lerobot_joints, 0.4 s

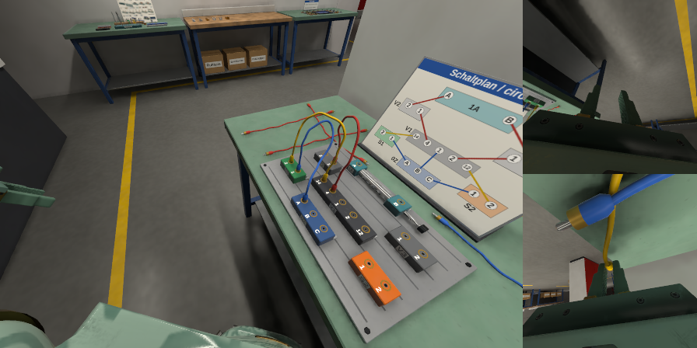R joints 89 122 -119 94 42 -36 -85, 165 -794 37, 27 -65 -72, 93 37 1, 12. L joints 104 127 -89 125 124 -87 8, 268 520 180, 42 -12 -90, 26 97 -1, 34. Torso joints 347. Base. Head 12 47. Camera 139 16 503, 66 14 -74, 21 -98 0
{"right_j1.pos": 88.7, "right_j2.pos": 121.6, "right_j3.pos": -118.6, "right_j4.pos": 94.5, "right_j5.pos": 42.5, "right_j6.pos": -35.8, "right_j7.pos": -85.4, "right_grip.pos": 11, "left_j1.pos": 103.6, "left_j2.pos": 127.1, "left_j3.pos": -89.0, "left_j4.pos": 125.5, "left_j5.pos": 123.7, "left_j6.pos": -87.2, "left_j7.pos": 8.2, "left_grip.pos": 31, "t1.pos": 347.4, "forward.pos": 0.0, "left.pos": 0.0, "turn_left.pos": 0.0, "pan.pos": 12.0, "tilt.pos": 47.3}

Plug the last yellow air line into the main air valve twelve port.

{"right_j1.pos": 87.8, "right_j2.pos": 121.9, "right_j3.pos": -118.5, "right_j4.pos": 93.6, "right_j5.pos": 43.2, "right_j6.pos": -34.7, "right_j7.pos": -85.7, "right_grip.pos": 0, "left_j1.pos": 103.6, "left_j2.pos": 127.1, "left_j3.pos": -89.0, "left_j4.pos": 125.5, "left_j5.pos": 123.7, "left_j6.pos": -87.2, "left_j7.pos": 8.2, "left_grip.pos": 31, "t1.pos": 347.3, "forward.pos": 0.0, "left.pos": 0.0, "turn_left.pos": 0.0, "pan.pos": 11.9, "tilt.pos": 47.3}
